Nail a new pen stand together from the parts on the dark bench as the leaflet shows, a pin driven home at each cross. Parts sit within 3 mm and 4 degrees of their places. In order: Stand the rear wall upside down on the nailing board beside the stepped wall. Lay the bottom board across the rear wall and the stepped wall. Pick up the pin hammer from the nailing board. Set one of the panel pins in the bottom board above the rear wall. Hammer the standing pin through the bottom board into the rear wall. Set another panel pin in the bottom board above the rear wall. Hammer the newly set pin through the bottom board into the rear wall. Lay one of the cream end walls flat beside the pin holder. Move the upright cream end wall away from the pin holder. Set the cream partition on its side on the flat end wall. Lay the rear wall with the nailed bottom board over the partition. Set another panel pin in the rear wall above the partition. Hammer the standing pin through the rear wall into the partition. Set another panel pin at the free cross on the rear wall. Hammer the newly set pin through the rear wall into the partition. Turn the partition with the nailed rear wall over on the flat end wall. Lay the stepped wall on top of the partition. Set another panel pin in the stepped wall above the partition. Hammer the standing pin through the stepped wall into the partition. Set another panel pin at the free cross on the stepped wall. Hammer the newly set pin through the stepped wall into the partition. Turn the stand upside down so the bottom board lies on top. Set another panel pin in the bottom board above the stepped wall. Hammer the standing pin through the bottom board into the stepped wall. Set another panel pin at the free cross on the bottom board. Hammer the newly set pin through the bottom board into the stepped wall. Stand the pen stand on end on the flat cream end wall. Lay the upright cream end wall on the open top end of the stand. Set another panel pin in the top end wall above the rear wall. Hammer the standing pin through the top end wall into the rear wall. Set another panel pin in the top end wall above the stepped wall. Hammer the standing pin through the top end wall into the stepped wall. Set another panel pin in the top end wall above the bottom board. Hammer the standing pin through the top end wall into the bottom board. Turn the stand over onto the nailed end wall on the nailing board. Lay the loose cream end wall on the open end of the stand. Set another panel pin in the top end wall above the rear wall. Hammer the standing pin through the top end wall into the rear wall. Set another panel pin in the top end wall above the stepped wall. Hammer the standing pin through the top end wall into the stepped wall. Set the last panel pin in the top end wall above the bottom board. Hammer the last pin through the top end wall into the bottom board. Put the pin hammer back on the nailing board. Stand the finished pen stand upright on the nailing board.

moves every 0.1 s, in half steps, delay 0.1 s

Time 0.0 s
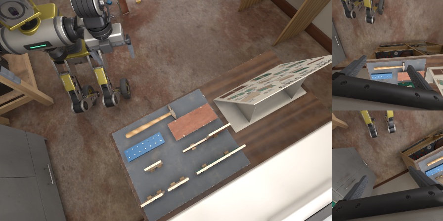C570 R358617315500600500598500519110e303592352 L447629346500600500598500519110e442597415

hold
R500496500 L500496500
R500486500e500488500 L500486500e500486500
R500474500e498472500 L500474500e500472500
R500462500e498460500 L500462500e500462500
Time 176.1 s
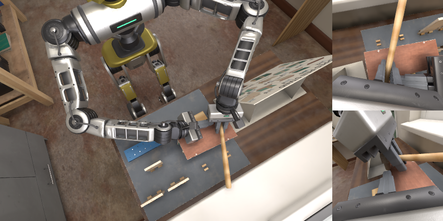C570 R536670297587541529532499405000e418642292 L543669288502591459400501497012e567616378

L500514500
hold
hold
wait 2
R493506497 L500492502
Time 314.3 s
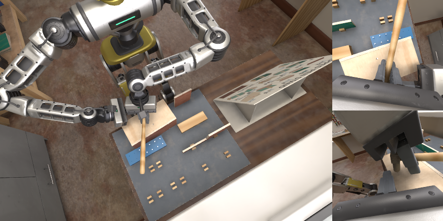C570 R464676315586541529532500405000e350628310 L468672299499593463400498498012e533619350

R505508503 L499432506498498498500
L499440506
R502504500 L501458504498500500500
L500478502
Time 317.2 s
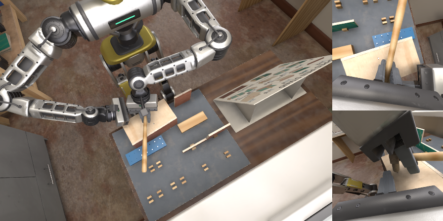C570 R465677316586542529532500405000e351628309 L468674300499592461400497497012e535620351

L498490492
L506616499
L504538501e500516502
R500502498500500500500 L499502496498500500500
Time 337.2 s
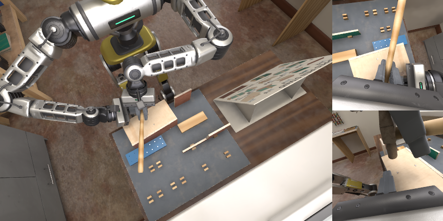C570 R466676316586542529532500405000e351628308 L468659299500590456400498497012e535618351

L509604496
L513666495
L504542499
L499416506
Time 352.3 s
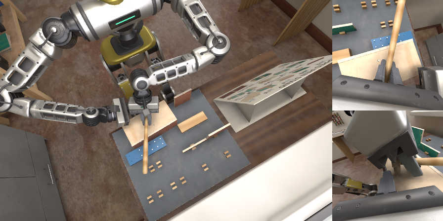C570 R466676316586542529532500405000e351629308 L469675298499589454400497498013e536627353

hold
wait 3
L498502498
L497496496
L497502496
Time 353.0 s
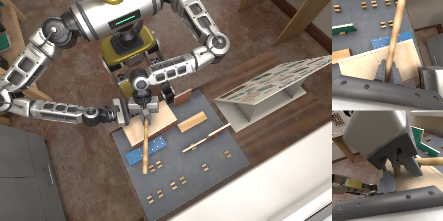C570 R466676315586542529532500405000e351629308 L469675298499589454400498498013e536627353

L499510496
hold
L500510500
hold
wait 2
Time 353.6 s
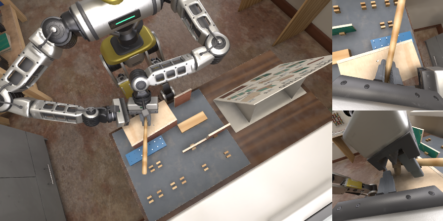C570 R466676315586542529532500405000e351629308 L469675297499589454400498498013e535627352

L500514498
L502520498
L502528498
L504534497
L504536497
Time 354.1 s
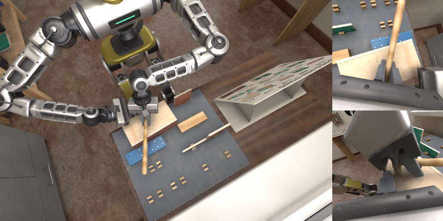C570 R466676315586542529532500405000e352629308 L469675297499589455400497498013e535627352

L504536497498498498500
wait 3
L505540497
L505546497
L505548497
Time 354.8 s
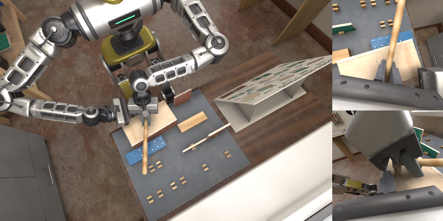C570 R466676315586542528532500405000e352629308 L469675297499590456400497498013e535627352

hold
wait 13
L505544497
L504536497
L504524497
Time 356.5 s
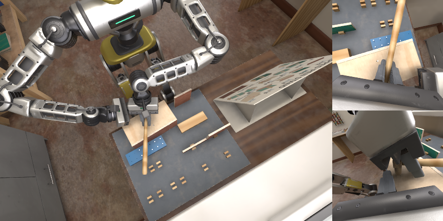C570 R466676316586542529532500405000e352629308 L469676297498590456400497497013e535627352

L502518500
L500512500
L500512500
hold
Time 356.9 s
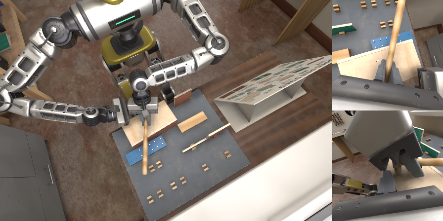C570 R466676316586542529532500405000e351629308 L469675297499589455400498497013e535627352

L500512500
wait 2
R491488494 L500488498
R476472484 L502462491498500502500
R460462471500502500500 L514436467497496513500
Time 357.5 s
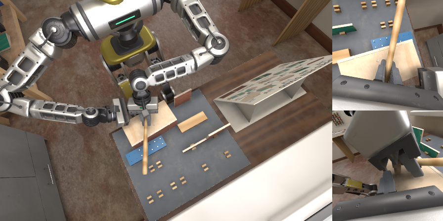C570 R465676315586542529532500405000e351628309 L469675297500589455400498497013e535627352

R452460455500504498529 L525432444498494523500
R482456430503510493500 L535450420498492531500
R519452414504516489500 L539470410497490535500
R541452410503520487500 L534484424498492531500
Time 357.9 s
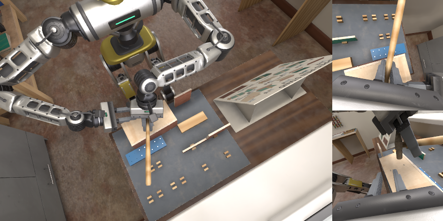C570 R458666305588540525528500404029e345622314 L473662286488588453402483493013e538624354

R542454414502522487500 L524490446498494521500
R533462432500518490500 L509494474498496511500
R523474452501512494500 L502496491
R513486475
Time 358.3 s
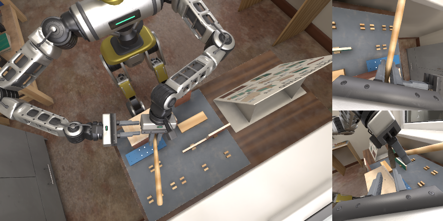C570 R466657287594532513514500401029e350625309 L479660274476584452406467489013e539626354

hold
hold
hold
hold
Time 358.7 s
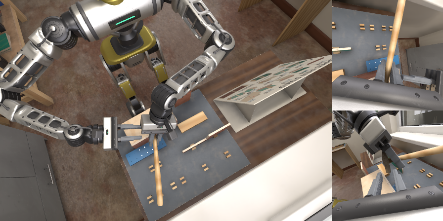C570 R468655284594531511512500401029e351625308 L479659274476584451406467489013e539626354

hold
R498502502
L500500500
R500502500
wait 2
R515508503502502500500
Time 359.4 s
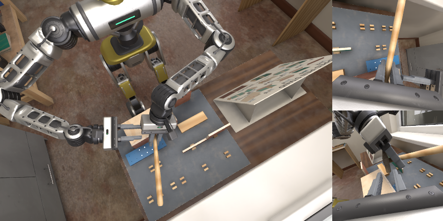C570 R468655284594531511512500401029e351625308 L479660274476584451406467489013e539626354

R529516504
R540518504
R542518504
R538514505e532504477
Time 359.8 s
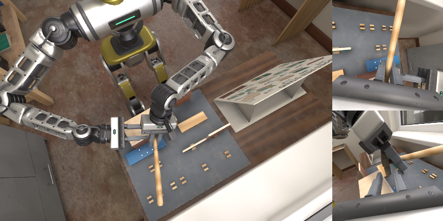C570 R474658285595530511511501401029e355628305 L479660274476584451406467489013e539626354

R531510502e525502483
R516506501
hold
hold
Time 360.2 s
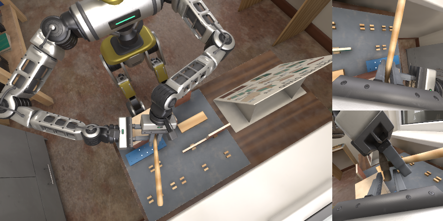C570 R479660286595531511511501401029e360629302 L479660274476584451406467489013e539626354

R500500500500500502471
hold
R500498500500500500500
hold
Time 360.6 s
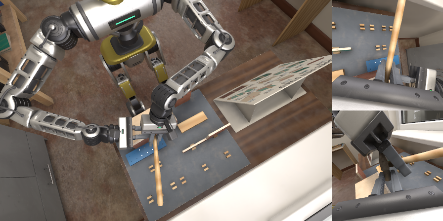C570 R479660286594531511511501401017e360629301 L479660274476584451406467489013e539626354

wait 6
R500498500
hold
hold
L500502500500500500510
hold
hold
hold
hold
hold
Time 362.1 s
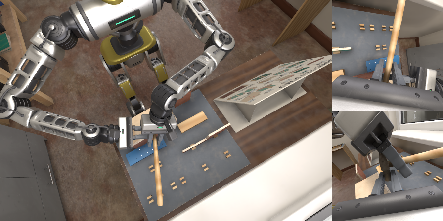C570 R479660286594531511511501401017e360628301 L479660274476584452406467489022e539626354

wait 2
L501496504
L504486509
L504482509
hold
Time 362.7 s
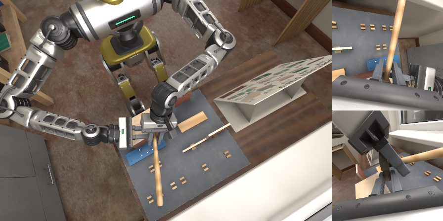C570 R479660286594531511511501401017e360628301 L479658275476584452406467489023e539625355

hold
hold
L499500504508504498500
L497504507518508498500
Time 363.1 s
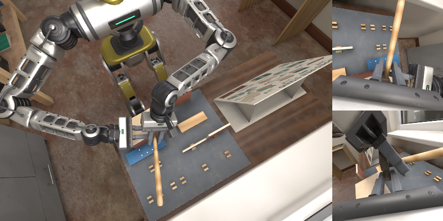C570 R479660286594531511511501401017e360628302 L479657276476585452406467489023e540625355

L497510505520508500500
L496516501518506498500
L496516499
R500498500 L495514497504500499500
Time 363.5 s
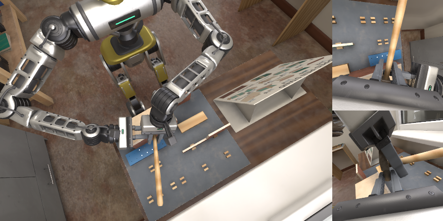C570 R479660286594531511511501401017e360628301 L479660276475590465405470489023e536623352

hold
hold
hold
L500502500500500500477
hold
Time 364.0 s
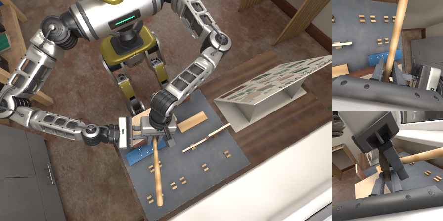C570 R479660286594531511511501401017e360629302 L478661276475591466405470489023e535624352

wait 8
R500500500500500500500
hold
hold
hold
R500498500500500500510
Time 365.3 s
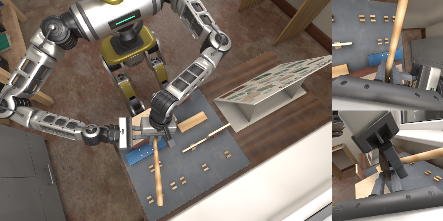C570 R479660285594531511511502401017e360628301 L478661276475591466405469489012e535624352

R500498500500500500505
hold
hold
hold
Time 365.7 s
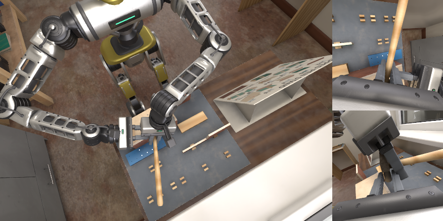C570 R479660285594531511511502401022e360628301 L478661276475591466405470489012e535624352

R498500502 L500498500
R499500504500500498500
hold
R492498500
R471490496
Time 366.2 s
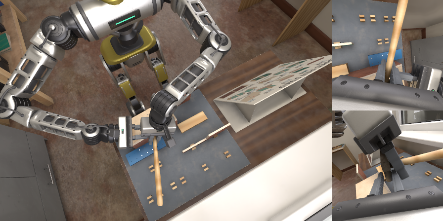C570 R479660286595530511511501401022e360629302 L478661276475591466405470489012e535624352

R444484503500500500514 L505494505
R421484522 L520488518499500496500
R411488545 L540478535501498494500
R415494562 L559468551500496492500
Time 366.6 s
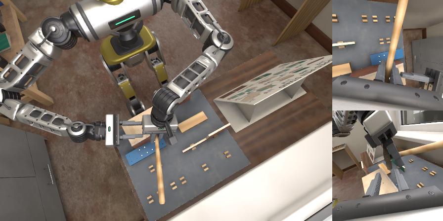C570 R466657288595531510510501401036e351625308 L481660278477591466405471489012e537623353

R426498566 L574458563502496491500
R444500556 L579456568502496491500
R464500536 L579458568502496489500
R483500516 L579460568504496489500
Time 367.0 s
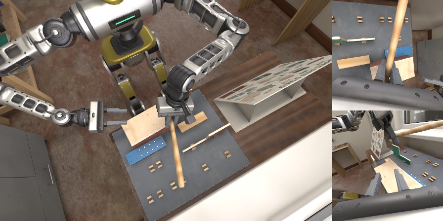C570 R452657301595531510510501401036e338615321 L496652292484592465404477486012e550620362

L579458570504496489500
L579458570502496489500
L579458568502496489500
L579458568504496489500
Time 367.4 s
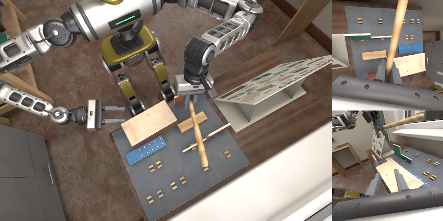C570 R450657302595531511511501401036e337613323 L513643306492594466403485482012e561615375

L579456568504496489500
L581456569502496489500
R500500502 L579456568502496489500
L577460566502496489500
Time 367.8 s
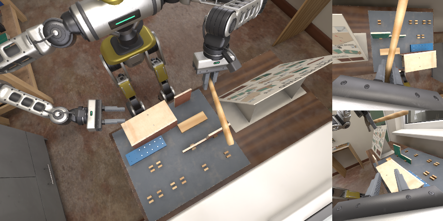C570 R450657302595531511511501401036e337613323 L530634321500594467402493479012e568611391

L569464557502496491500
L552472545503498493500
L533480530501498496500
L515490513
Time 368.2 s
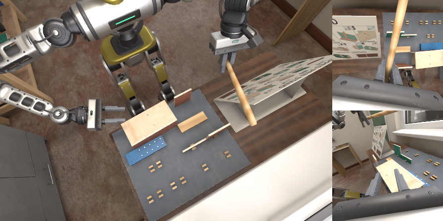C570 R450657302595531511511501401036e337613323 L543628332506595469403499477012e572608404

L505496503
hold
hold
B497500500
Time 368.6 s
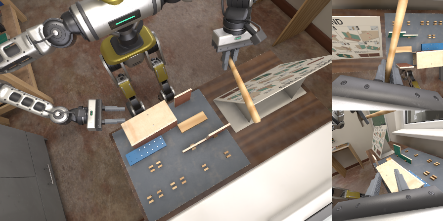C570 R450657302595531511511501401036e337613323 L544627333507595468403499476012e572608406

B487500500
B471500500
B456500500
B449500499
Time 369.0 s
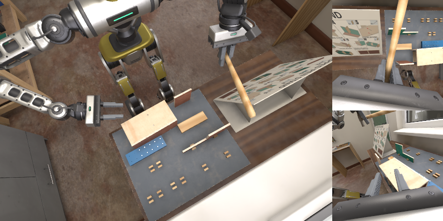C570 R447657309595531511511502401036e334613328 L540627339507595469403499476012e569608411

B450500499
B459500500
B473500500
hold
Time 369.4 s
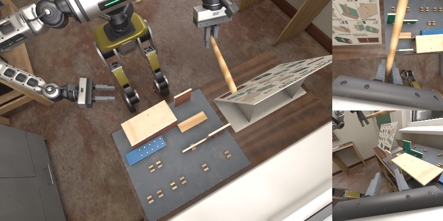C570 R437656327595531510511501401036e324613346 L530627357507594468403500477012e559608429

L503502495502500500500
hold
hold
hold
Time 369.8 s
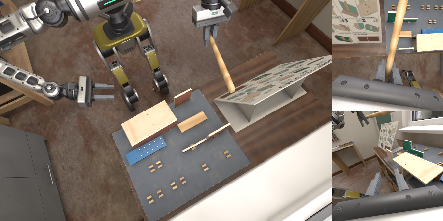C570 R437657327595531510511501401036e323613348 L530627357507595469403500477012e558608431

hold
hold
hold
R500500500502502500500
R504504499504504501500
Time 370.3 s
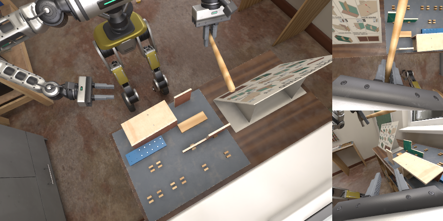C570 R436657327595531511511501401036e323613348 L530627358507595469403500477012e558608430

R507508496509506502500
R511510496515508501500
R515512493521512502500
R517516493525516503500
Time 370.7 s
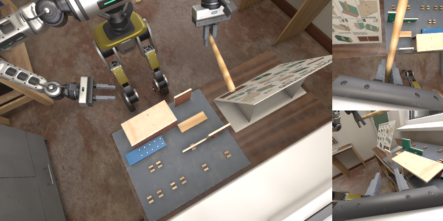C570 R438658326595531509506508401036e324615347 L530627358507595469403500477012e558608431

R521518492527520503500
R525518491531522502500
R527520491536524499500
R528520488540528498500
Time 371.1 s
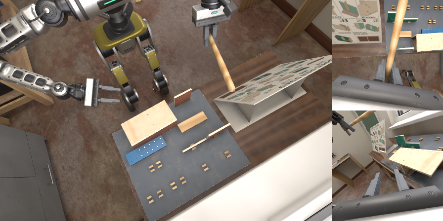C570 R442662325595531502493528404036e326619344 L530627358507595469403500477012e558608431

R531520490544530495500e516536487
R533516489547532492500e518542488
R530516488551534490500e518542490
R532512487553536487500e522542489
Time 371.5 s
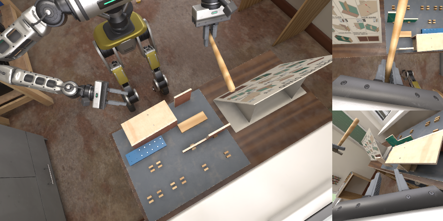C570 R449666322595529491475557422036e330626341 L530627358507595469403500477012e558608431

R533510489556538483500e525544491
R531508490559538478500e525546493
R529504490560538474500e526548497
R526502489561538469500e526548499
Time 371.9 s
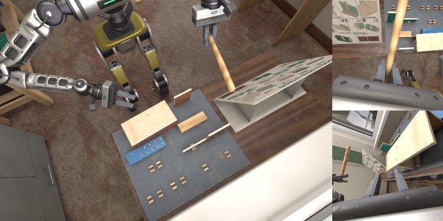C570 R456668320594524476468586460036e335636339 L530627358507595469403500477012e558608431

R522498489560538465500e527548503
R518498490562538463500e527548505
R514494491561538459500e528548509
R511492492558536456500e529548511
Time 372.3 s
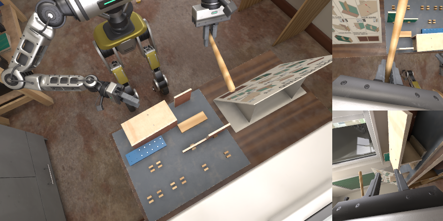C570 R461668318590516459487599509036e341646340 L530627358507595469403500477012e558608431

R507490493558534452500e529546512
R503492493555534450500e527544515
R499492494551532451500e528542517
R495492495547530452500e524538520
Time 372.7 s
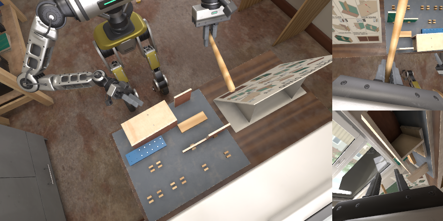C570 R462666316581507441527583548036e346656342 L530627358507595469403500477012e558608431

R491492496545528450500e522536520
R489492496539526451500e522532518
R487494497536524456500e520528518
R487496498532520459500e518526519
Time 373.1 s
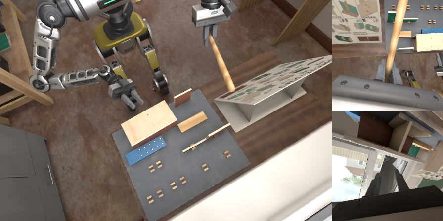C570 R461665315568502427563548560036e352663346 L530627358507595469403500477012e558608431

R487496498527518462500e516522517
R487498498522516467500e515518515
R490498500517514472500e513514512
R492498500514512479500e510512510
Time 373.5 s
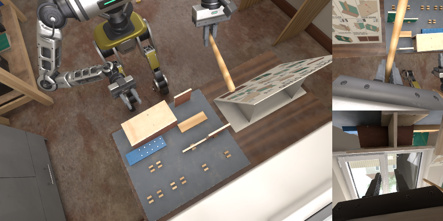C570 R458664314558500418581515557036e355668350 L530627358507595469403500477012e558608431

R494500501511508485500e508510509
R496500501506504491500
R498500500501502496500
hold
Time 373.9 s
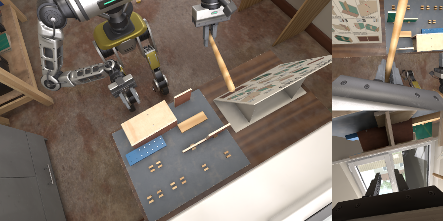C570 R457664315553500415585500553036e357670352 L530627358507595469403500477012e558608431

hold
R504516501
R509536504
R516560507
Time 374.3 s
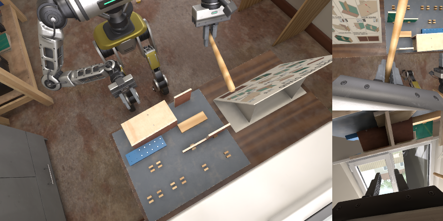C570 R457665315552500415585500552036e357671352 L530627358507595469403500477012e558608431

R522574508e521518514
R524580507e525518513
R522574508e526518515
R516560507
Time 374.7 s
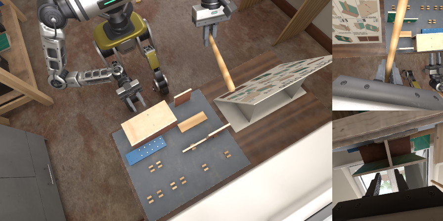C570 R461679316552500415585500552036e361674356 L530627358507595469403500477012e558608431

R511540504
R507522503
hold
hold
